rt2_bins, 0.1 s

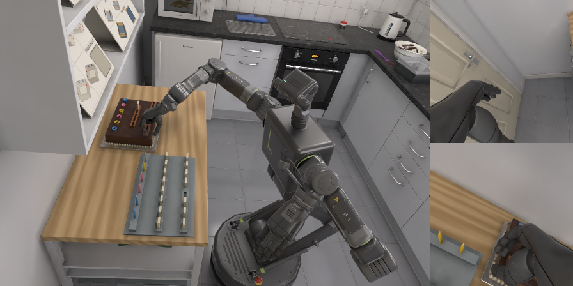R 584 -251 118, 9 18 -98, 96 -27 4, 20, tips 15 29 125, 24 64 126, 7 65 126, -10 40 66, -22 39 60. L 343 432 259, 0 -1 -100, -91 -42 0, 96, tips 15 12 123, 21 -106 124, 4 -106 125, -13 -107 122, -28 -104 102. Base. Camera 726 831 999, -30 -71 -64, -95 28 12

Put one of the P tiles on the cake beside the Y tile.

0 126 147 127 127 128 129 201 128 128 128 128 128 128 128 128 128 128 128 128 128 128 128 128 128 128 128 128 128 0 128 128 128 128 128 128 128 128 128 128 128 128 128 128 128 128 128 128
